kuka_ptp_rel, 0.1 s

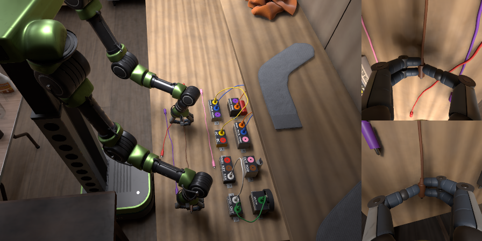R joints 29 14 74 -16 -113 -29, 458 -461 22, 18 -5 -98, 98 -3 18, 5, tips 0 -11 126, 12 11 130, -12 11 130. L joints -30 16 71 14 -113 31, 467 -14 21, 17 1 -99, -99 2 -17, 3, tips 0 10 124, 12 -9 129, -12 -11 130. Torso joints 760. Base. Camera 374 -858 1284, 5 57 -82, 100 -10 0

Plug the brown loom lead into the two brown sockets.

R: PTP_REL {A1 0.90, A2 -2.43, A3 4.85, A4 3.69, A5 1.63, A6 1.22}
R: GRIP(0.0)
L: PTP_REL {A1 2.24, A2 -1.52, A3 3.49, A4 3.01, A5 0.65, A6 -1.39}
L: GRIP(0.0)
